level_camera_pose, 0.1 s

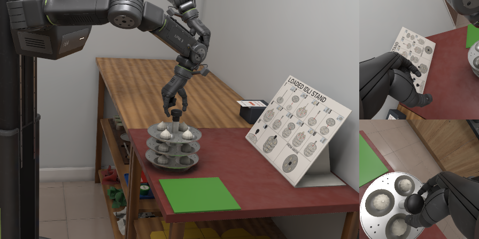R 37 512 1522, 23 97 12, -85 26 -46, 30, tips 13 10 104, 13 69 105, 5 36 62, -8 34 55, -18 33 50. L 98 354 1737, 0 100 0, -87 0 50, 25, tips 12 -13 104, 13 -65 105, 5 -37 62, -8 -34 56, -18 -33 50. Base. Camera 703, 3 33 94, 100 -9 0
R509628630523597512415526454030t500500500i500500500m500500500r500500500l500500500 L525588684500600500413500550025t500500500i500500500m500500500r500500500l500500500 B500500500

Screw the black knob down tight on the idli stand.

R509628630522597513418526450030 Li500501500r500500499
